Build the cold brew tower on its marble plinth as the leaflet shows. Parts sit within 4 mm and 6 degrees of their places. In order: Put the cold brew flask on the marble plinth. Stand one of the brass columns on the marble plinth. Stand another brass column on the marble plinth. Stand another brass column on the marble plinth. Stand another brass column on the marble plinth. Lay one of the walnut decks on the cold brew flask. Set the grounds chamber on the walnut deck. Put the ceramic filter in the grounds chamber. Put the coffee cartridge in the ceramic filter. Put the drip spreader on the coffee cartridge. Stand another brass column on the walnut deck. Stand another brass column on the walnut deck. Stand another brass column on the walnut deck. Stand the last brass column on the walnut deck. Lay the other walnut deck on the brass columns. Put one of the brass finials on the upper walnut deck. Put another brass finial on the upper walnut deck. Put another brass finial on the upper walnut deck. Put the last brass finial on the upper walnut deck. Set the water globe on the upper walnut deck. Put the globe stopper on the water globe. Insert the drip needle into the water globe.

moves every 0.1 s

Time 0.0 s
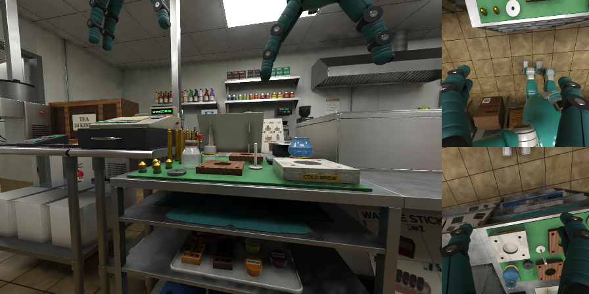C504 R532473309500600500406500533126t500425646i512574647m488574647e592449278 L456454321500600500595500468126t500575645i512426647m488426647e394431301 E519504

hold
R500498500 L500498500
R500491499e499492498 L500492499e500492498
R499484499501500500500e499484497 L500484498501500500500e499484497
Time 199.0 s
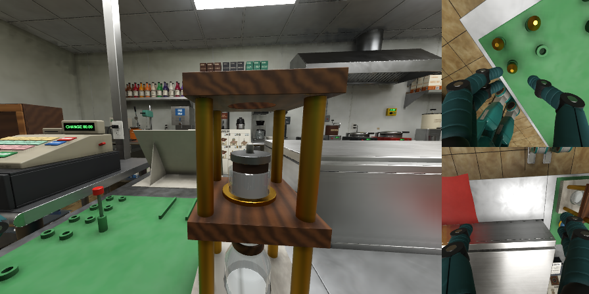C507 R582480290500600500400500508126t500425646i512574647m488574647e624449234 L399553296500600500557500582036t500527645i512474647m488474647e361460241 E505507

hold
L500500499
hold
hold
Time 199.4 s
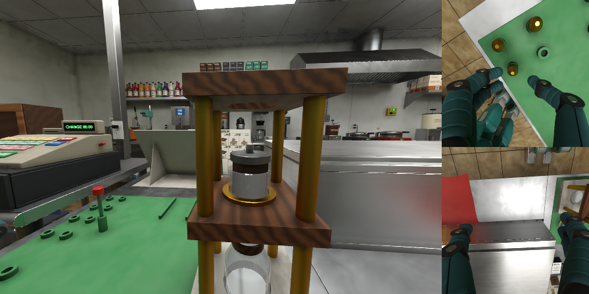C507 R582480290500600500400500508126t500425646i512574647m488574647e624449234 L399554296500600500557500582036t500527645i512474647m488474647e361461241 E505507

L500503500
L500507500
L500512500
L499517500t500498500i500502500m500502500
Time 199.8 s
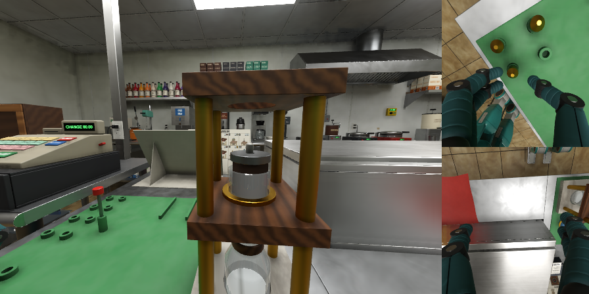C507 R582480290500600500400500508126t500425646i512574647m488574647e624449234 L398556296500600500557500582036t500527645i512474647m488474647e361462242 E505507

L499516500t500490500i500511500m500511500
L500511500t500489500i500512500m500512500
L500505500t500489500i500512500m500512500
L500502500t500495499i500504499m500504499
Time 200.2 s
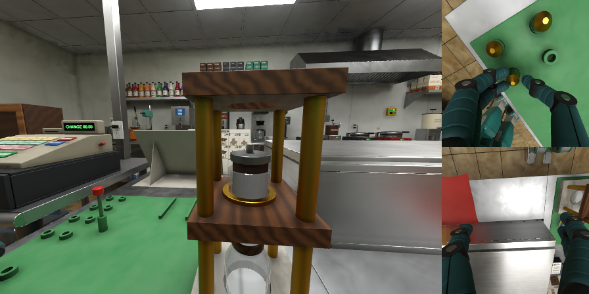C507 R582480290500600500400500508126t500425646i512574647m488574647e624449234 L398562296500600500557500582015t500517645i512484647m488484647e362464244 E505507

Lt500488495i500509496m500509496
Lt500480490i500515493m500515493
Lt500478488i500518492m500518492
Lt500478488i500519492m500520492
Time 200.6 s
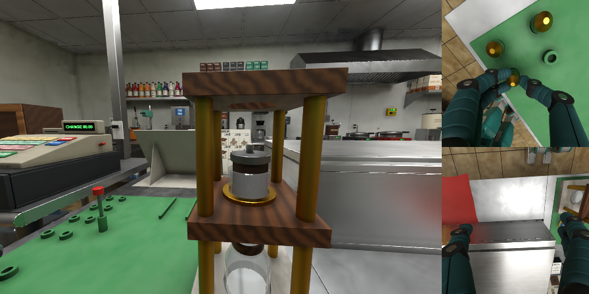C507 R582480290500600500400500508126t500425646i512574647m488574647e624449234 L398562296500600500557500582009t500512644i512487645m488486646e362464244 E505507

hold
hold
L500493501m500519491
L501484501
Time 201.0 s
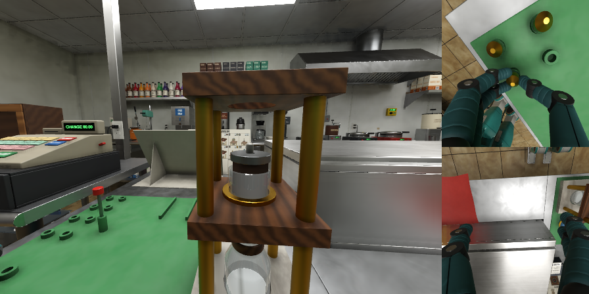C507 R582480290500600500400500508126t500425646i512574647m488574647e624449234 L398561296500600500557500582008t500512643i512487646m488487646e362463243 E505507

L506471500500500500500
L512461498
L522457498500501500500
L530458498499502500500e504489503
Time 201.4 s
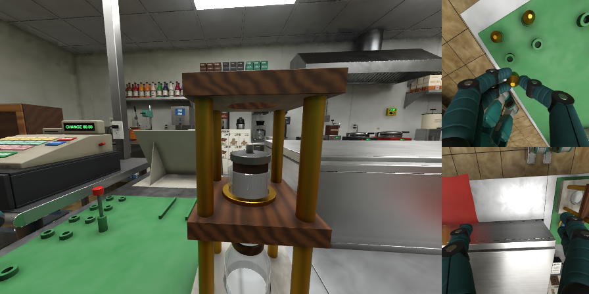C507 R582480290500600500400500508126t500425646i512574647m488574647e624449234 L404545295500600501558499582008t500512644i512487646m488487646e362459240 E505507

L535459498499503500500e506489511
L537460498
L538461497500502500500
L539462497500503500500
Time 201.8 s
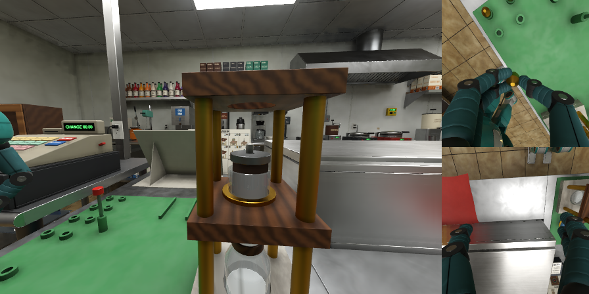C507 R582480290500600500400500508126t500425646i512574647m488574647e624449234 L420528295500600501560499580008t500512643i512487646m488487646e365455246 E505507

L540463497499503500500
L541465498499503500500
L541465498e522485527
L542465497500502500500
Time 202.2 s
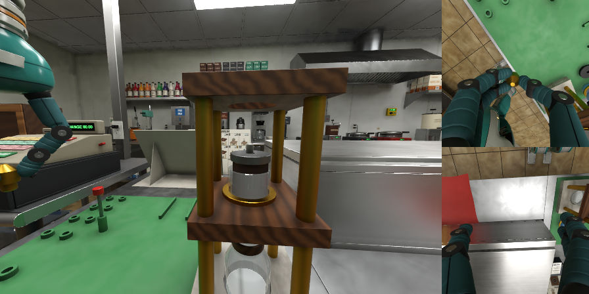C507 R582480290500600500400500508126t500425646i512574647m488574647e624449234 L438512293500600500563500577008t500512643i512487646m488487646e373450257 E505507

L543467497500503500500
L543468497500503500500
L544468497500503500500
L545469497500503500500
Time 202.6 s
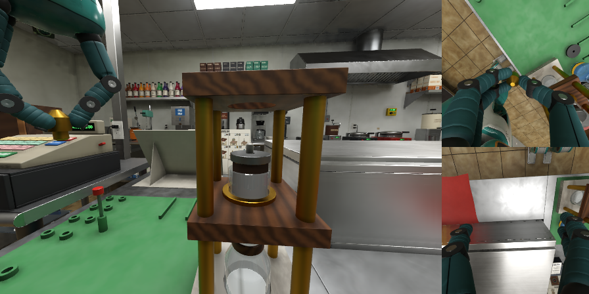C507 R582480290500600500400500508126t500425646i512574647m488574647e624449234 L457497292499600501567500574008t500512643i512487646m488487646e386443269 E505507

L546471497499503500500e540480520
L546472498500503500500
L547474498500503500500
L548476497500503499500
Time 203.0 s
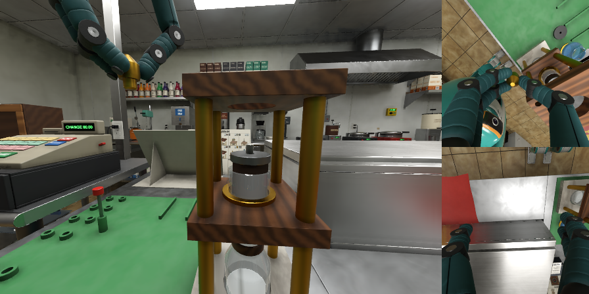C507 R582480290500600500400500508126t500425646i512574647m488574647e624449234 L477485291499600500570501571008t500512643i512487646m488487646e405435277 E505507

L550478497500503499500
L551480496500503500500
L552485496500503500500
L552491497501503500500e551491501
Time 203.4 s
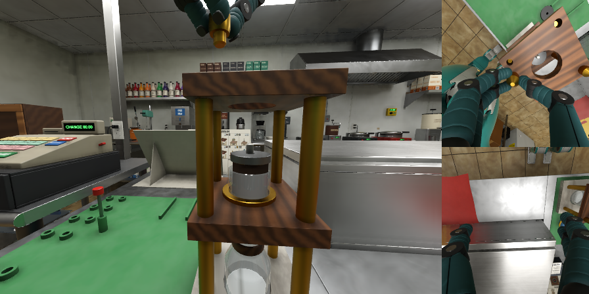C507 R582480290500600500400500508126t500425646i512574647m488574647e624449234 L500476290499600500573501568008t500512643i512487646m488487646e427430281 E505507

L549500498501503500500e547496500
L544508497500503499500e541501500
L529514498500502499500
L514512500501501499500
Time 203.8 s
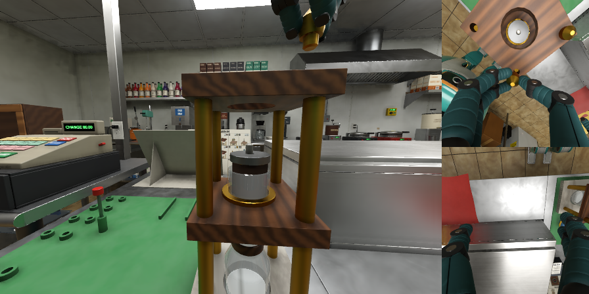C507 R582481290500600500400500508126t500425646i512574647m488574647e624449234 L518479289499600500576501565008t500512643i512487646m488487646e445430281 E505507

L504508500
hold
Lt500479490m500520491
L500500500
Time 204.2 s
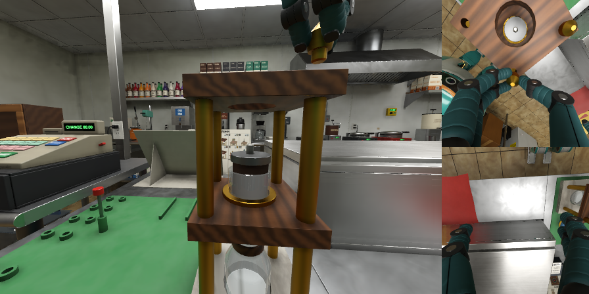C507 R582481290500600500400500508126t500425646i512574647m488574647e624449234 L519481289500600501576500565008t500512644i512487646m488487646e446430281 E505507

hold
L499502500
L499504500
L499506500
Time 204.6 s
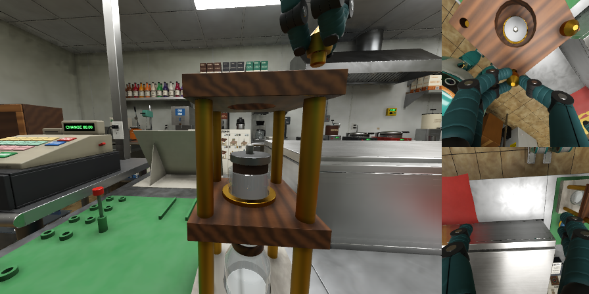C507 R582481290500600500400500508126t500425646i512574647m488574647e624449234 L519482289500600501576500565008t500513644i512487646m488487646e445431282 E505507

L499506500
L500505500
L500505500
L500506500
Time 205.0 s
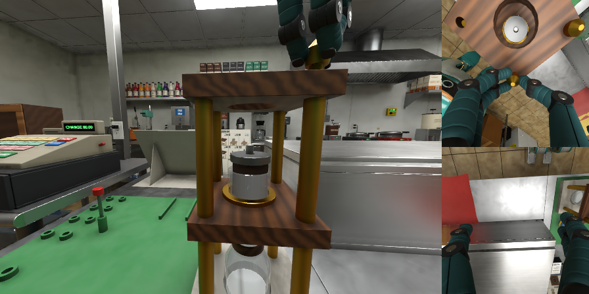C507 R582481290500600500400500508126t500425646i512574647m488574647e624449234 L519484289500600501576500565008t500513644i512487646m488487646e445432282 E505507

L500506500
L500505500
L500503500
hold
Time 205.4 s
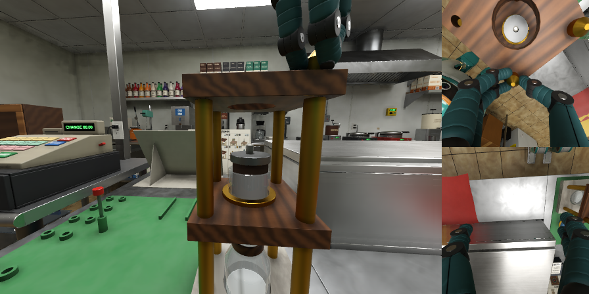C507 R582481290500600500400500508126t500425646i512574647m488574647e624449234 L519486289500600501576500565008t500513644i512487646m488487646e445433283 E505507

hold
Lt500488494i500510496m500511495
Lt500499500i500501500m500501500
Lt500501500i500499500m500499500
Lt500502500i500497500m500497500
Lt500503500i500496500m500496500
